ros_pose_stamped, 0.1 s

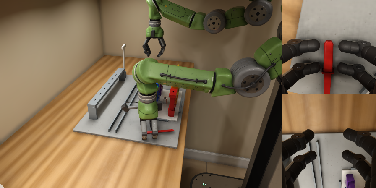R 508 -304 139, 0 0 -100, -100 1 0, 41, tips 19 -28 147, 18 29 147, -18 28 146, -18 -29 146. L 429 217 8, -3 -1 -100, 31 -95 0, 23, tips 18 19 130, 18 -20 130, -18 -20 130, -18 20 130. Base. Camera 297 865 549, 21 -85 -49, -97 -24 0
right_pose: {position: {x: 0.5083, y: -0.3041, z: 0.1387}, orientation: {x: -0.703, y: 0.711, z: 0.003, w: 0.000}}
right_gripper: {position: 0.0414}
right_thumb: {thumb_x: 0.0186, thumb_y: -0.0284, thumb_z: 0.1466}
right_index: {index_x: 0.0184, index_y: 0.0289, index_z: 0.1469}
right_middle: {middle_x: -0.0184, middle_y: 0.0282, middle_z: 0.1464}
right_ring: {ring_x: -0.0184, ring_y: -0.0285, ring_z: 0.1464}
left_pose: {position: {x: 0.4288, y: 0.2172, z: 0.0075}, orientation: {x: 0.987, y: 0.159, z: -0.016, w: 0.000}}
left_gripper: {position: 0.0230}
left_thumb: {thumb_x: 0.0181, thumb_y: 0.0194, thumb_z: 0.1301}
left_index: {index_x: 0.0184, index_y: -0.0196, index_z: 0.1301}
left_middle: {middle_x: -0.0184, middle_y: -0.0199, middle_z: 0.1304}
left_ring: {ring_x: -0.0184, ring_y: 0.0202, ring_z: 0.1305}
base: {forward: 0.0000, left: 0.0000, turn_left: 0.000}

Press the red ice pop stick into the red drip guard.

right_pose: {position: {x: 0.5080, y: -0.3041, z: 0.1389}, orientation: {x: -0.703, y: 0.711, z: 0.002, w: 0.000}}
right_gripper: {position: 0.0407}
right_thumb: {thumb_x: 0.0186, thumb_y: -0.0292, thumb_z: 0.1459}
right_index: {index_x: 0.0184, index_y: 0.0289, index_z: 0.1470}
right_middle: {middle_x: -0.0184, middle_y: 0.0282, middle_z: 0.1463}
right_ring: {ring_x: -0.0184, ring_y: -0.0286, ring_z: 0.1464}
left_pose: {position: {x: 0.4274, y: 0.2169, z: 0.0060}, orientation: {x: 0.987, y: 0.158, z: -0.019, w: 0.000}}
left_gripper: {position: 0.0160}
left_thumb: {thumb_x: 0.0182, thumb_y: 0.0154, thumb_z: 0.1301}
left_index: {index_x: 0.0184, index_y: -0.0157, index_z: 0.1301}
left_middle: {middle_x: -0.0184, middle_y: -0.0149, middle_z: 0.1304}
left_ring: {ring_x: -0.0184, ring_y: 0.0152, ring_z: 0.1305}
base: {forward: 0.0000, left: -0.0001, turn_left: 0.000}
